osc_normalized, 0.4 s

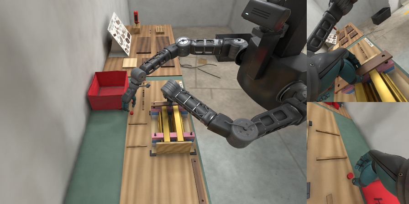R 735 -223 842, 0 -1 -100, 86 50 0, 31, tips 15 24 124, 24 70 125, 6 69 125, -10 40 66. L 512 -111 933, -1 0 -100, 25 97 0, 25, tips 15 -26 124, 23 -66 125, 6 -66 126, -10 -43 56. Base. Camera 811 600 1698, -19 -68 -70, -96 28 -1

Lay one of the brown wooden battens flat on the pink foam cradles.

[0.000, 0.000, 0.000, 0.000, 0.000, 0.000, 0.36, 0.000, 0.000, 0.000, 0.000, 0.000, 0.000, 0.000, 0.000, 0.000, 0.000, 0.000, 0.000, -0.001, -0.002, -0.030, 0.000, 0.000, 0.000, 0.78, 0.000, 0.000, 0.000, 0.000, 0.000, 0.000, 0.000, 0.000, 0.000, 0.000, 0.000, 0.000, 0.000, 0.000, 0.000]
